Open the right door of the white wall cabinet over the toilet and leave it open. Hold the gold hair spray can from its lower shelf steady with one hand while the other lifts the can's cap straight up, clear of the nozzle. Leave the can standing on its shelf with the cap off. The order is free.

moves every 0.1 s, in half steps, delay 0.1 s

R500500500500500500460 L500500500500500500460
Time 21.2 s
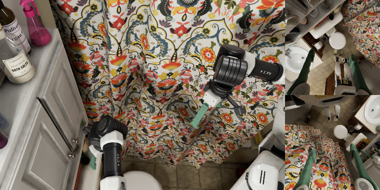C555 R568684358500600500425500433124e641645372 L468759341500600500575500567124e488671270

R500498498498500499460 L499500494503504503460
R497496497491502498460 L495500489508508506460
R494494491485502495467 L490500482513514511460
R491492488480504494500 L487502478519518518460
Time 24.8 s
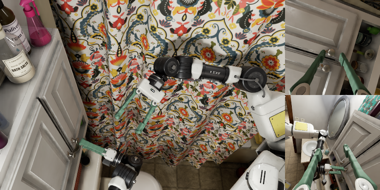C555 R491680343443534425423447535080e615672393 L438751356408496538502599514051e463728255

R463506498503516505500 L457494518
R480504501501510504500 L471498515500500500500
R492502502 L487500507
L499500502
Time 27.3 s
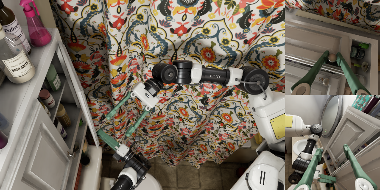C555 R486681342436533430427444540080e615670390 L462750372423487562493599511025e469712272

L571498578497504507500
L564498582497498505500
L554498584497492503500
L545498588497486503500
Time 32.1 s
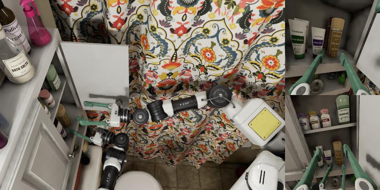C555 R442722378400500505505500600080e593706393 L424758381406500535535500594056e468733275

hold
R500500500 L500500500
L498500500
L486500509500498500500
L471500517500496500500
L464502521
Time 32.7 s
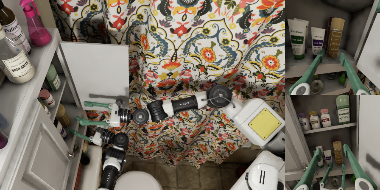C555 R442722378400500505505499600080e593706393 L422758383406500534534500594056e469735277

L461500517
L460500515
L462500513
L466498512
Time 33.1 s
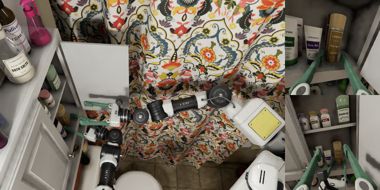C555 R442722378400500505505500600080e593706393 L414758387406500533533500594056e470738279

L474500510
L483500506
L490500502
hold
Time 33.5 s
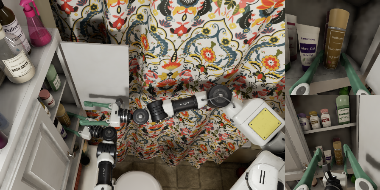C555 R442722378400500505505500600080e593706393 L408758388406500533533500594056e471740280

hold
L502500500500500500477
L500500500
hold
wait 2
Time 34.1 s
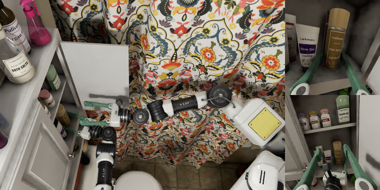C555 R442722378400500505505500600080e593706393 L408758388406500533533500594056e471740280

hold
hold
hold
hold
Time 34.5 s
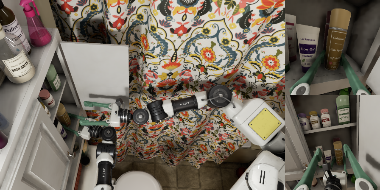C555 R442722378400500505505499600080e593706393 L408758388406500533533500594044e471740280

hold
hold
hold
hold
Re502522510
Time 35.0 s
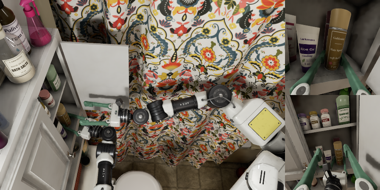C555 R442722378400500505505500600080e593706393 L408758388406500533533500594044e471740280

Re502538516
Re502540516
Re501538514
Re501540512
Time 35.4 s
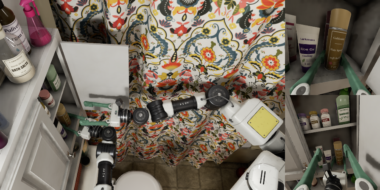C555 R442722378400500505505500600080e593714397 L408758388406500533533500594044e471740280

Re500540508
R498500499498500500490e499538504 L502498500
R492504502e493526497 L511492495
R486508501e489514488 L525486492500502500500
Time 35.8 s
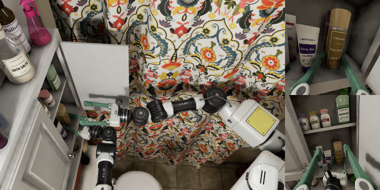C555 R441723379400500506506500600078e593721398 L409758388406500533533500594044e471739280

R478508501e483510481 L542484488500508500500
R474512502 L558492483500510500500
R472520504 L565502479500512500500
R474510504 L564494483502512501500
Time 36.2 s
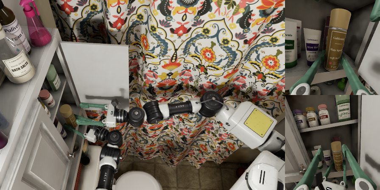C555 R436725379400500505505500600070e589724393 L421756385408500540540500592044e468735274

R481512504 L556496485500510500500
R486510503 L547500489500508500500
R492504502e493512489 L527498494500504500500
hold
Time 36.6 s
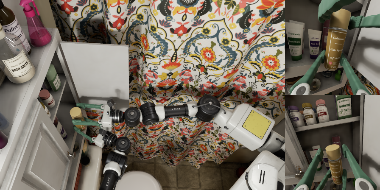C555 R432727380400500505505500600070e586726389 L431755382411500546546500589044e467729271

hold
hold
R498500500500500500486
R499500502500500500463
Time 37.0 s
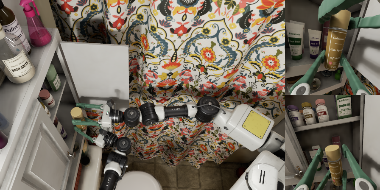C555 R432727380400500505505500600068e586726389 L430755382411500546546500589044e467729271

L501500498
hold
L500500500
hold
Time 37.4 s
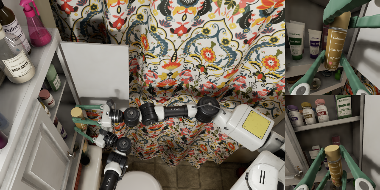C555 R432727380400500505505500600048e586726388 L431755382411500546546500589044e467730271

hold
R500498500
R500490500
R500482500
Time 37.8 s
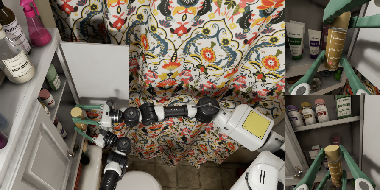C555 R432727380400500505505500600048e586726388 L431755382411500546546500589044e467730271

R500476500
R502480500
R501472498
R500462500
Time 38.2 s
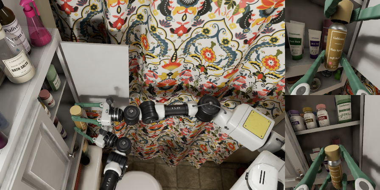C555 R432721380400500505505500600048e586723388 L431755382411500546546500589044e467729271

R500460500
R500464500
R500480498
R501494498
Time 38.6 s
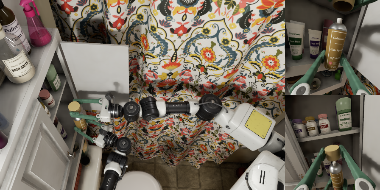C555 R432714380400500505505500600048e585719387 L431755382411500546546500589044e467729271

hold
R500498502
hold
L498498500
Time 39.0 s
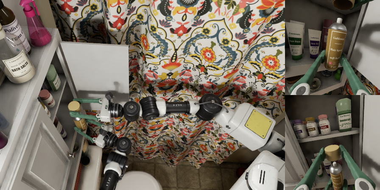C555 R432714381400500505505500600048e585719387 L431755382411500546546500589044e467729271

L482498504500498500500
L463500510500494500500
L452502515500492500500
L446502516500490500500
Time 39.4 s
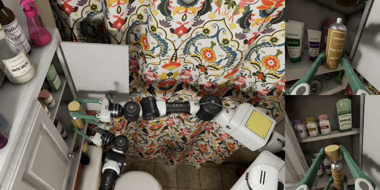C555 R432714380400500505505500600048e585719387 L424756384409500542542500591044e467734273

L444500517500490500500
L446500515500490500500
L456500512500492502500
L465500510500494502500
